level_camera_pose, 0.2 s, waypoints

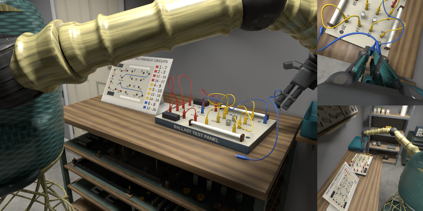R 468 292 865, -37 89 27, 59 0 81, 11. Base. Camera 441, -1 33 95, 100 2 0
R617573466463589527559500581011 B500500500

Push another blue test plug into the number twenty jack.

R609576459463589527559500581000
